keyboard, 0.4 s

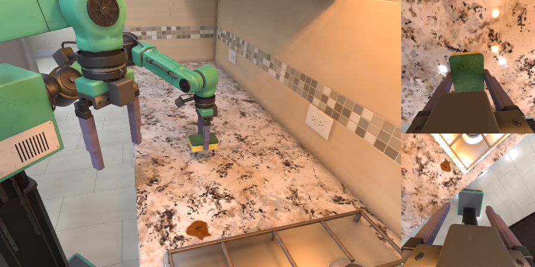R -141 266 375, 0 100 0, -51 0 -86, 80. L 19 493 755, 0 100 0, 25 0 -97, 64. Camera 562, 1 52 85, 100 -2 0

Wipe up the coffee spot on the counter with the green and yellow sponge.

L> a6 s97 e1 x16
